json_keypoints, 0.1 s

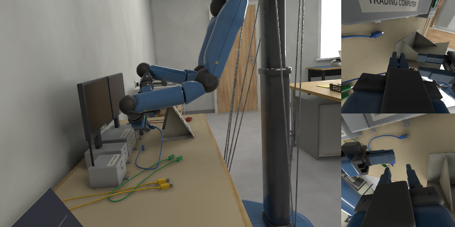R 473 61 165, -11 43 -90, 0 -90 -43, 44. L 493 110 112, -16 -78 -61, -12 -60 79, 10. Base. Camera 314 1314 411, 5 -98 -20, -100 -4 -9
{"right": {"points": [486.1, 9.8, 272.2, 473.1, 90.4, 178.5, 473.0, 32.5, 150.7]}, "left": {"points": [512.1, 203.0, 185.0, 491.5, 100.9, 123.5, 494.9, 118.7, 100.0]}, "base": [0.0, 0.0, 0.000]}

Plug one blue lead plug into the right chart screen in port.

{"right": {"points": [484.4, 25.8, 261.5, 470.0, 112.6, 173.8, 470.2, 56.7, 142.0]}, "left": {"points": [500.4, 217.3, 178.7, 496.0, 109.6, 124.9, 496.3, 120.0, 107.8]}, "base": [0.1, -0.1, 0.000]}
